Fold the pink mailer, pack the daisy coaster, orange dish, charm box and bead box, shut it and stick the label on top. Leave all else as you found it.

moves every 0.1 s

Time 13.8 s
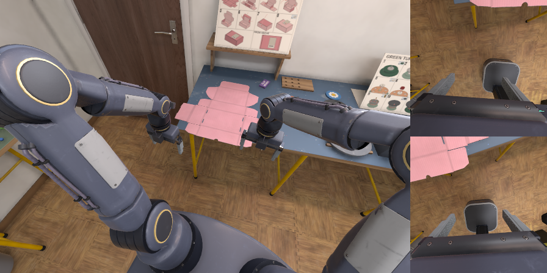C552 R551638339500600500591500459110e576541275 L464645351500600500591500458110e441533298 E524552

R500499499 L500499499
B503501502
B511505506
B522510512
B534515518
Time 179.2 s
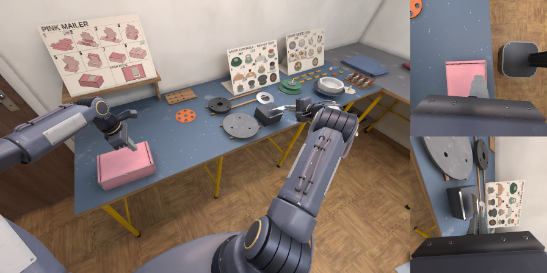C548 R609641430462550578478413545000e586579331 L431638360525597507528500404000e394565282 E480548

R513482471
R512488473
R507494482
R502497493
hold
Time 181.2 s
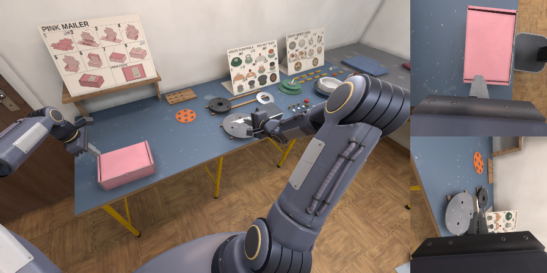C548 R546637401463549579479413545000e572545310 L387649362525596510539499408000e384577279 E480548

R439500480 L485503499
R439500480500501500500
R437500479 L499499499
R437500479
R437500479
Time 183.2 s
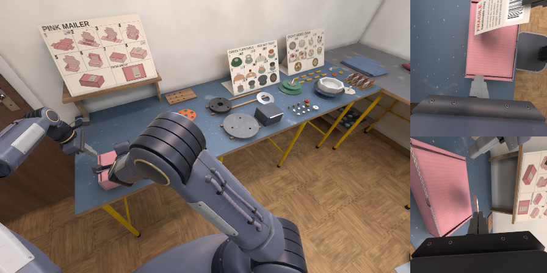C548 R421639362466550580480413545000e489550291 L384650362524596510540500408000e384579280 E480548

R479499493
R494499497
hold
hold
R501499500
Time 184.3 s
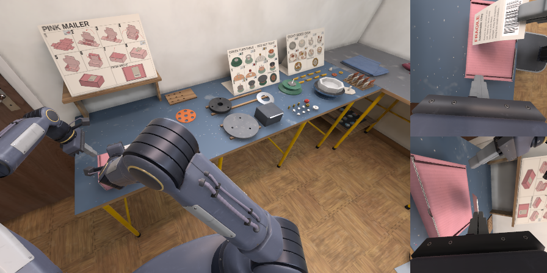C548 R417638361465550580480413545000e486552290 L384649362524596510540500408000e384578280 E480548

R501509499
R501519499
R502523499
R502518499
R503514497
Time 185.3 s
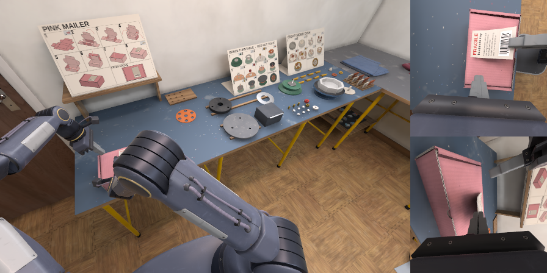C548 R418653358465550580480413545000e479560291 L393651366524596510540500408000e386579283 E480548

R503512495 L545506518e516502519
R503512495 L543508518e516505520
R503512496 L533513514e512508517
R502511497 L521518508e507510512
R502507498 L510518503e502510507
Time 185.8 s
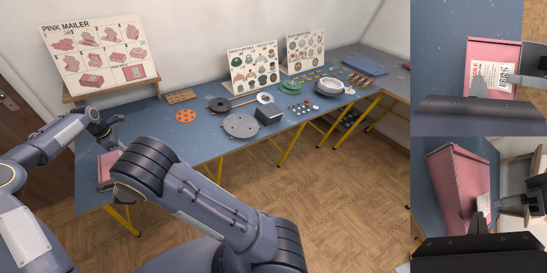C548 R419659356465549580480413545000e476563291 L411657373524597510540499408000e393581291 E480548

L504514500e499509503
L501510500
L501505499
hold
L501501499
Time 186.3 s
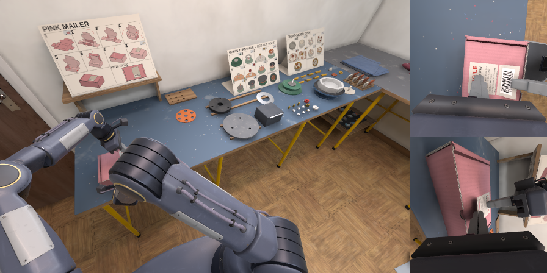C548 R419659356465548580481412544000e476564291 L412661374524596510540500408000e392584292 E480548

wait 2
R501501499498500499510
R501500499
hold
R502500498
R504500493
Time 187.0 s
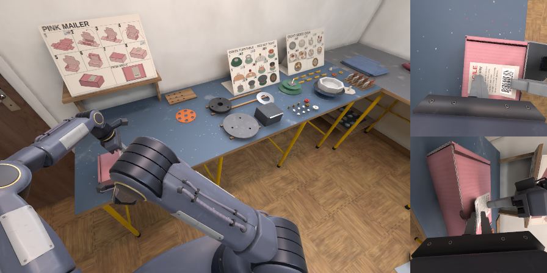C548 R419659356465549580480413545009e476563291 L412661374524596510540500408000e392584292 E480548

R507499486
R512499476
R515497473 L501500499
R523492484 L502496497
R534487496 L503492494
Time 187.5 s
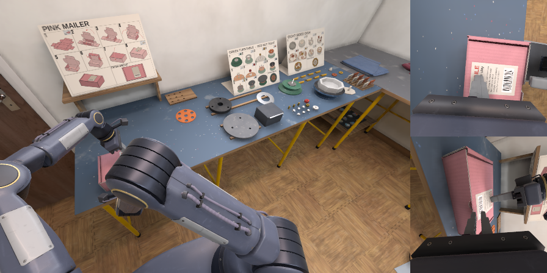C548 R427657347465550580480413546010e478559286 L412661373524596510540499408000e393583292 E480548

R544482507 L508491484
R550482512e529476515 L512496476
R552484517e531479520 L510504479
R552486521e533482523 L505510490
R550488524e533485523 L501508498
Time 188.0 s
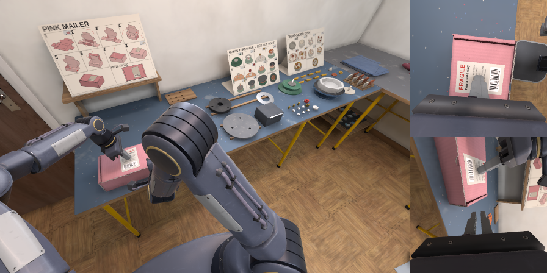C548 R452649355465550579480413546010e493547294 L415661366524596510540500408000e390578287 E480548

R549488526e535487524 L501502499
R549488526e538488523 L502496497
R548489525e539490521 L503491495
R542491521e535492517 L506490488
R534492517e529494513 L509495482
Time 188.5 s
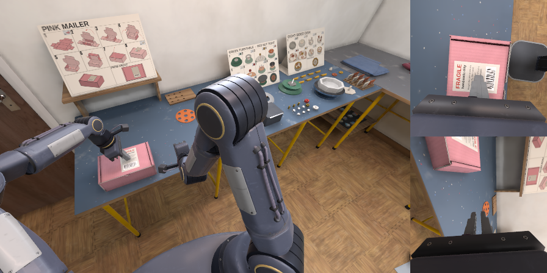C548 R474644367465550579480413546010e512541304 L417659362524597510540500408000e389576284 E480548

R519495509e516497507 L507504485
Re505500503 L503510492
L501509498
L501502499
L502495498
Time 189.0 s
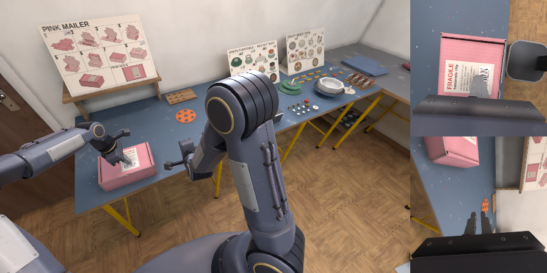C548 R477644369465550579480413546010e516540306 L418662360524597510540500408000e388575283 E480548

L503490495
L505488491
L506493487
L505503489
L503512494
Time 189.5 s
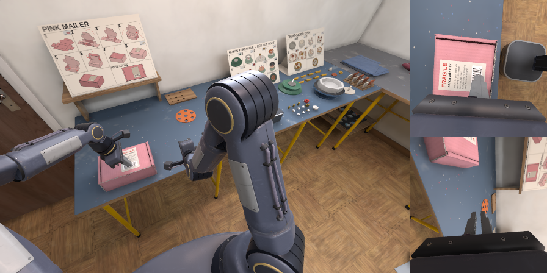C548 R477644369466550579480413546010e516540306 L420660355524597510540500408000e388571280 E480548

L501511498
hold
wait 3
R501500500
R502500500
hold
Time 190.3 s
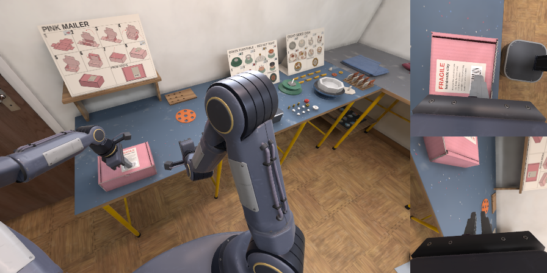C548 R478644369466550579480413546010e516540306 L420662355524596510540500408000e388572280 E480548

hold
hold
R501500499500500500530 L497486497
L492472494500500501540
R501499499 L481465487500500501540
L470470479500500500540
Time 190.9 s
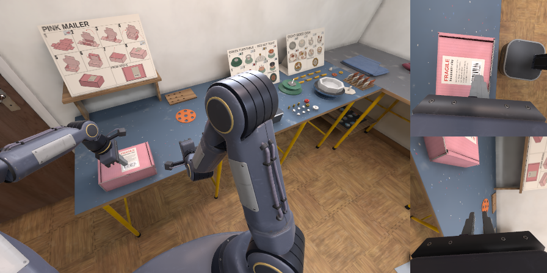C548 R478644369466550579480413546024e516540306 L416653353523597510540500408000e387568275 E480548

L460477474500500500540e487491467
L457484472500500500540
L456488471500500500531
L457489471
L456489471
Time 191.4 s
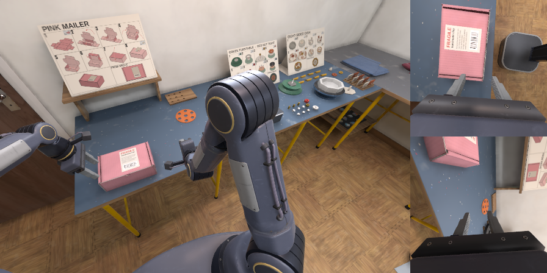C548 R478644369466550579480413546040e517540306 L394645339524597510540500408060e382563258 E480548

L457489472
L463490475
L472493481
L485496489
hold
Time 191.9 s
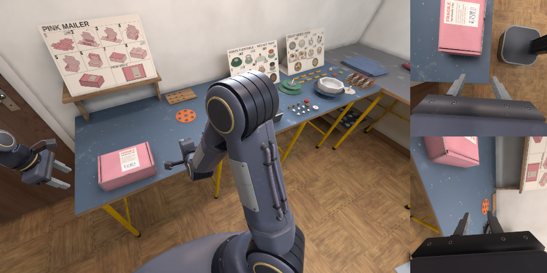C548 R478644369466550579480413546040e517540306 L377641328524597510540500408060e380561249 E480548

hold
hold
hold
hold
hold
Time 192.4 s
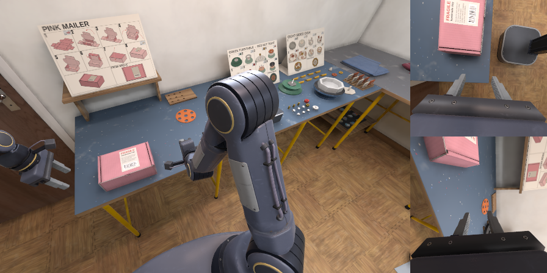C548 R478644369466550579480413546040e517540306 L377641328524597510540500408060e380561249 E480548

hold
hold
hold
hold
hold
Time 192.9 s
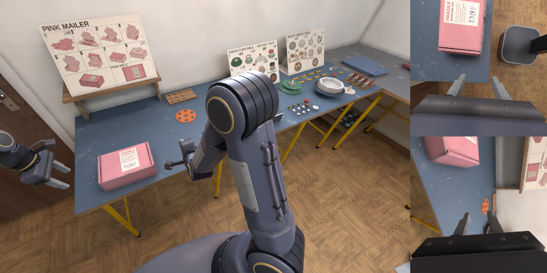C548 R478644369466550579480413546040e517540306 L377641328524597510540500408060e380561249 E480548

done
